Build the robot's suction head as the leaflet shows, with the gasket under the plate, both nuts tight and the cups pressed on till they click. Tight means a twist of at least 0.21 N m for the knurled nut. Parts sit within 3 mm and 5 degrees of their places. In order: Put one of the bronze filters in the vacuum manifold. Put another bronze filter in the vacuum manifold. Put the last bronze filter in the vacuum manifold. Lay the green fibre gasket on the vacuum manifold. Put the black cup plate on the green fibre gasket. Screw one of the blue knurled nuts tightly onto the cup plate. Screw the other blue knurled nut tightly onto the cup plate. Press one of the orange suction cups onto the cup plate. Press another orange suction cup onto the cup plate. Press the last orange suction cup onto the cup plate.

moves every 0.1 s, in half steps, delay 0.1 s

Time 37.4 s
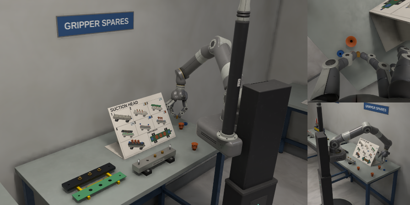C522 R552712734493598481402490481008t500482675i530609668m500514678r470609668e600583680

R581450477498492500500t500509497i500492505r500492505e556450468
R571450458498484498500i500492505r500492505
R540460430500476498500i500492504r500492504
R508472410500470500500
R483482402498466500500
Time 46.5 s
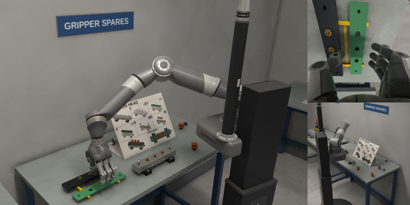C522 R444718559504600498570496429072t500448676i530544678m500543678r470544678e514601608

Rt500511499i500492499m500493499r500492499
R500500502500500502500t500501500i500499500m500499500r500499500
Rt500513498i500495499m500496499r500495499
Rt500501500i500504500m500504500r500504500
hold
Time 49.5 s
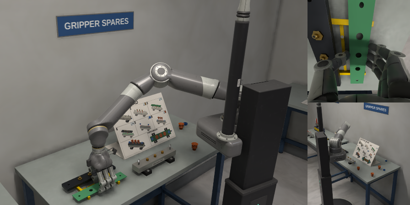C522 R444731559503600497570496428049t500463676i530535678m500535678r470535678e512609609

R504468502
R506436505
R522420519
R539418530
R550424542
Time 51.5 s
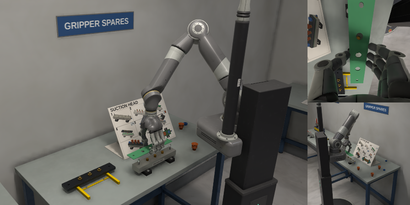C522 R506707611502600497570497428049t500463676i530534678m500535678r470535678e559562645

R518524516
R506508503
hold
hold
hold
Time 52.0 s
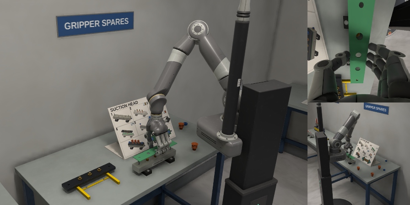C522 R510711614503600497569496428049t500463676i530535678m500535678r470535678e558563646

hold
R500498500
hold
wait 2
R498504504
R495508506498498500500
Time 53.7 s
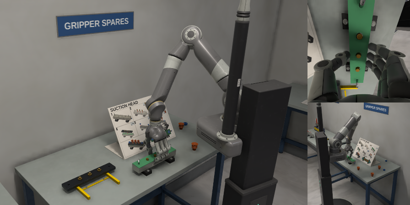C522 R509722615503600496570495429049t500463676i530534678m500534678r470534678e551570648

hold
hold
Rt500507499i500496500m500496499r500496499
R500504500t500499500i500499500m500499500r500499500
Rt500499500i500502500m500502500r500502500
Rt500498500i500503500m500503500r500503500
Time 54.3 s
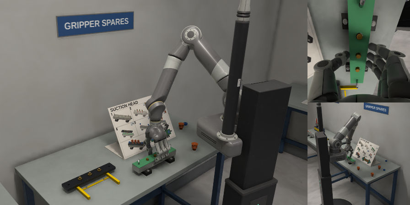C522 R509722615503600496570495429051t500461676i530535678m500535678r470535678e551570648

Rt500497500i500504500m500504500r500504500
Rt500492500i500508500m500509500r500509500
Rt500492500
Rt500495500
Rm500502500r500502500
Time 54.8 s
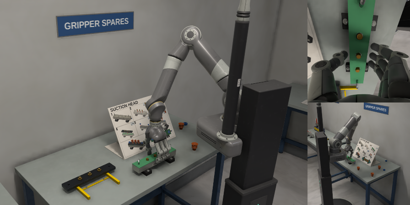C522 R509722615503600497570496429066t500454676i530543678m500544678r470544678e551570648

R500494500
R500466500i500501500
R496438498
R475432489
R448440476
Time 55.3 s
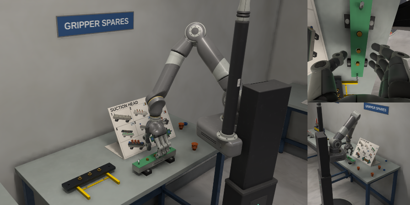C522 R508713614502600497570496429068t500454676i530544678m500544678r470544678e556565647

R424458463e479510492
R410474456
R408484456
R406488455
R407490454
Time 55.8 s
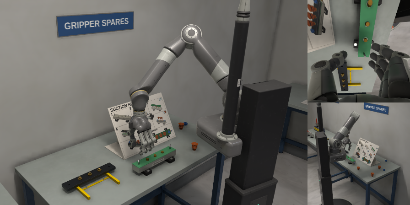C522 R486704604503600497570495429068t500454676i530544678m500544678r470544678e549568643

R407492454
R407494454502500502500
R407496454
R407498454
R406502455
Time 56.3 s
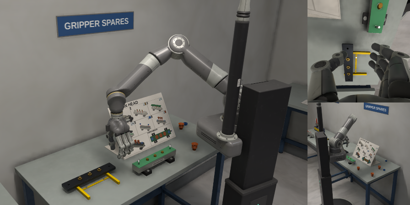C522 R459702591504600497570495429068t500454676i530544678m500544678r470544678e533579634

R408508456
R408514456
R412528456502500502500
R420544461
R444558476
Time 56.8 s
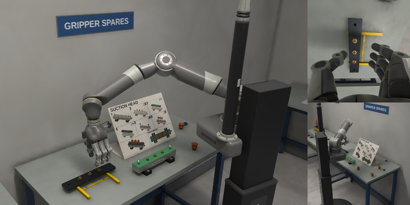C522 R434707578504600497570495428068t500454676i530544678m500544678r470544678e517597618

R473560491
R490538499
hold
hold
R502500500
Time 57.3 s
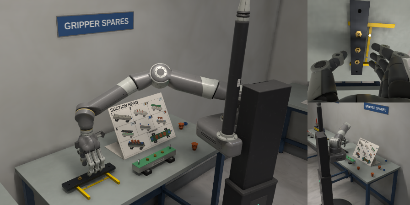C522 R428717576503600498570496428068t500454676i530544678m500544678r470544678e512610611

hold
hold
hold
R500518502
R500536502e496526504
R500542500e496530504
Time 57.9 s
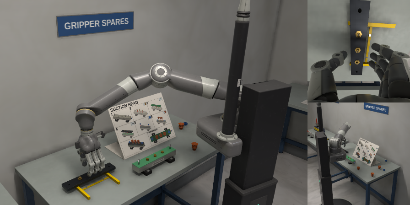C522 R429720576503600498570496428068t500454676i530544678m500544678r470544678e511613611

R500534500
R502532498
R500530500
R500518502
hold
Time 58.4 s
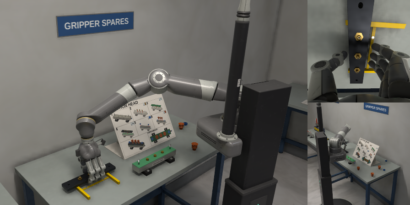C522 R429729576503600498570496428068t500454676i530544678m500544678r470544678e510618610

R502498500
hold
Rt500504500i500496500m500496500r500496500
Rt500512500i500488500m500488500r500488500
Rt500512500m500488500r500488500
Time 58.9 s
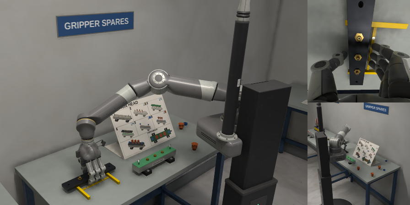C522 R429729576503600498570496428067t500454676i530544678m500544678r470544678e510618610

Rt500501500i500499500m500499500r500499500
R500500500t500506498i500499499m500499499r500499499
R500500498t500518495i500494498m500493498r500493498
Rt500529490i500486496m500486496r500486496
Rt500528491i500486497m500486497r500486497
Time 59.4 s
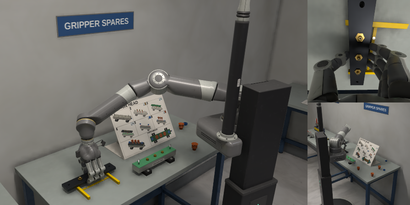C522 R429729576503600498570496428049t500463675i530536677m500536678r470536678e510618610

Rt500529490i500483497m500483496r500483496
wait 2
R502464500
R508432503
R527416515
R551418528
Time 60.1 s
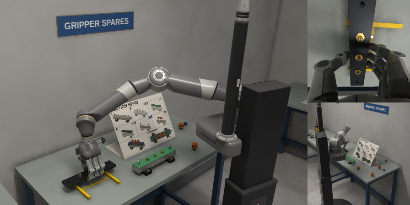C522 R430721576503600498570497429048t500464675i530535678m500535678r470535677e512608614

R569432536
R580452539e547422564
R588468540
R588474542
R590480544
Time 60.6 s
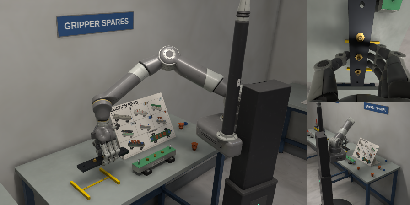C522 R451707586502600498570497428048t500464675i530535678m500535678r470535677e526586629

R590486542
R590490542
R590492544
R590492544
R590494542
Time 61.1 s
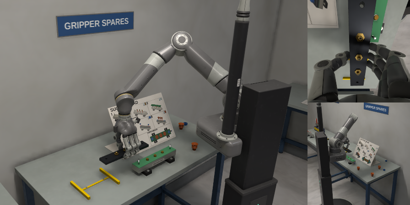C522 R473705597502600498570497428048t500464675i530535678m500535678r470535677e539575638

R590496542e559466531
R590498542
R590500544
R586506542
R571518532
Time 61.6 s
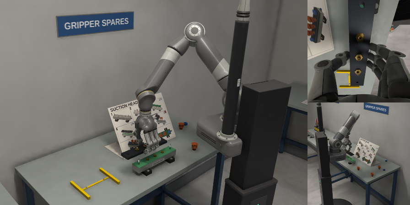C522 R500706610502600498570497429048t500464675i530535678m500535678r470535677e558563645

R550524524
R525516511
R508504503
hold
R500496500
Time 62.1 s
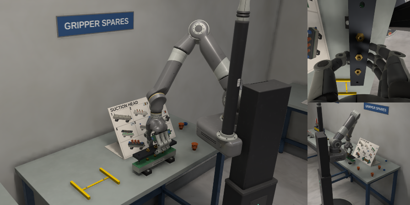C522 R510710614502600498570497429048t500464675i530535678m500535678r470535677e560562647

hold
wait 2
R498502502
R498506504500500498500
R498510502
R500510500
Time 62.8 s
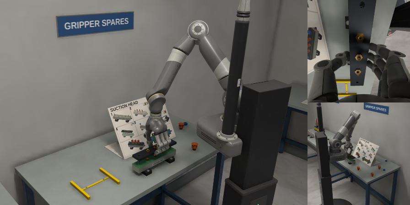C522 R509711615503600498570496429048t500464675i530535678m500535678r470535677e559564647

R500512500
R500514500500500500500
R500518500
R502520500
R502518500
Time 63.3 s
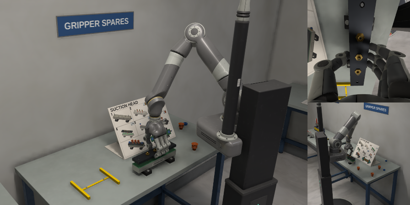C522 R509716615504600498570496429048t500464675i530535678m500535678r470535677e555567648

R500516500
R500508500i500483495
hold
hold
R502500500t500515496i500491498m500492498r500492498
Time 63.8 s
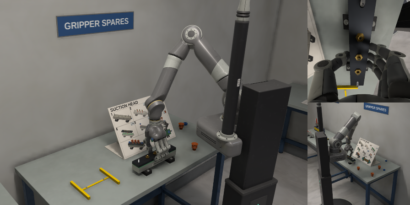C522 R509720615504600498570496428048t500464675i530535678m500535678r470535677e552569648

R500502500t500501500i500500501m500500501r500499500
Rt500499500i500502500m500502500r500501500
Rt500498500i500503500m500503500r500503500
Rt500497500i500504500m500504500r500504500
Rt500492500i500508500m500507500r500508500
Rt500492500
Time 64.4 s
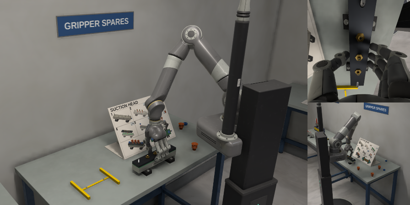C522 R509721615504600498570496429055t500461675i530539678m500539678r470539678e552569648

Ri500505500r500505500
Rt500497501
R500492500t500504501i500495500m500495500r500495500
R502462500i500495500m500495500
R502430504500502500500i500495500m500495500
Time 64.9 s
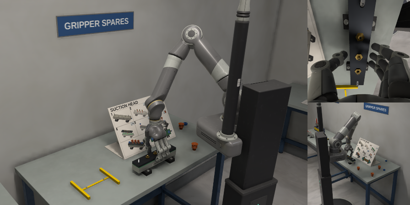C522 R509719615504600498570496428063t500455676i530543678m500542678r470542678e552569648

R500412516500508500500t500501500i500499500m500499500r500500501
R498406532498512500500t500509498i500495499m500496499r500496499
R498412552498520500500t500501500i500499500m500499500r500500501
R499420568498528500500t500509498i500495499m500495499r500495499
R497428580498532500500t500498501i500500501m500500501r500499501
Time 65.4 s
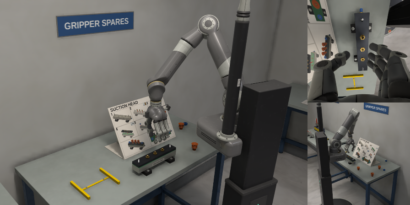C522 R509695624503600497560496420052t500462675i530538678m500537678r470539678e571556646

R497436586498534500500r500499500
R496442592498536500500
R497446596498538500500
R497448598500540502500
R497452598500538502500
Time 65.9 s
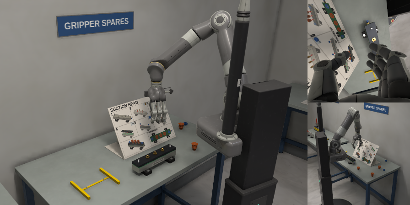C522 R508678648500600495530495405054t500461676i530538679m500537678r470537678e586550645

R497456598500536500500
R497458600500536500500
R495460602500534502500
R495462602502530502500
R493466602502528500500
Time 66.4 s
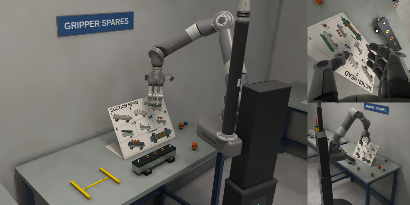C522 R507666676497600495496495400054t500460676i530538679m500537678r470537678e591551648

R491470602502526500500
R491474604502522502500e494530540
R493478604502518502500
R492482606500514502500
R488486605502510500500
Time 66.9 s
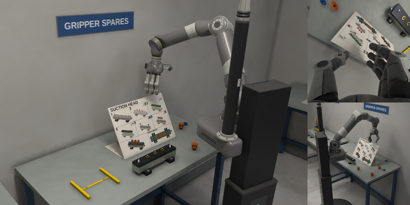C522 R505658705495600496475495403054t500460676i530538679m500537678r470537678e589558657

R484492605502506500500
R484498605502504502500
R486504607
R487512603
R486524591
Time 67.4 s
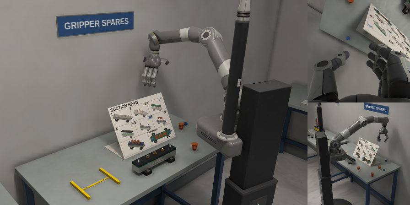C522 R501657735494600495471494405054t500460676i530538679m500537678r470537678e579574670

R485536581
R489556559
R495578532
R499588512
R500588504
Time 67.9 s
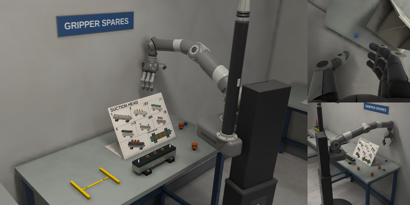C522 R499672751494600496471494405054t500460676i530538679m500537678r470537678e567596678

R498588500
R500588500502502502500
R502586500e514532518
R502586500
R500588500
